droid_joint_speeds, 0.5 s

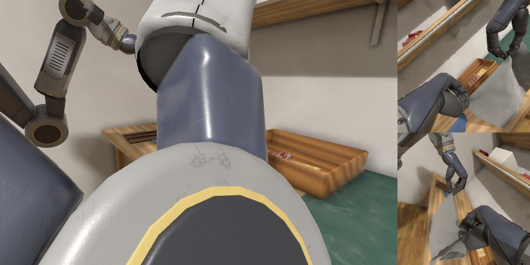R joints 28 55 -40 98 67 -87 -17, 500 -55 1043, 13 21 -97, 48 84 25, 0, tips 17 42 121, 21 57 124, 4 58 124, -13 55 122, -28 56 109. L joints 21 41 -30 119 22 -96 11, 499 121 1043, 31 -9 -95, -91 27 -32, 0, tips 16 -41 122, 21 -54 124, 4 -54 124, -13 -51 122, -27 -53 109. Torso joints 553. Base. Camera 246 -392 1070, 56 78 -27, 81 -58 1

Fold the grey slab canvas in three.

[0.01, -0.01, 0.00, 0.05, 0.00, -0.02, 0.03, 0.99, 0.000, 0.000, 0.000, 0.000, 0.000, 0.000, 0.000, 0.000, 0.000, 0.000, 0.000, 0.000, 0.000, 0.000, 0.000, 0.01, -0.01, 0.00, 0.05, 0.00, -0.03, 0.01, 1.00, 0.000, 0.000, 0.000, 0.000, 0.000, 0.000, 0.000, 0.000, 0.000, 0.000, 0.000, 0.000, 0.000, 0.000, 0.000, 0.000, 0.006, 0.000, 0.000]
